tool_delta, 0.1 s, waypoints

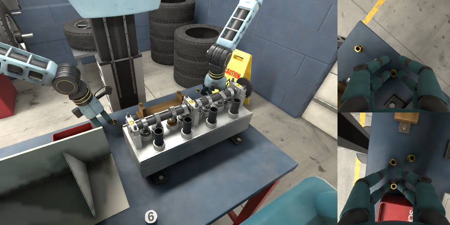R -239 489 491, 21 96 17, 62 0 -78, 11, tips 19 -15 130, 19 12 130, -19 14 130, -19 -15 130. L 195 489 660, 11 96 26, 93 0 -37, 17, tips 19 17 131, 19 -16 130, -19 -14 130, -19 15 130. Base. Camera 509, 0 66 75, 100 0 0

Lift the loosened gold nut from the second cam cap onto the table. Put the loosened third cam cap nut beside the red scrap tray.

R500500500500500500513t500496501i500508501m500506501r500494501 L500500501501500500505t500502500i500497501m500494501r500505501 B500500500
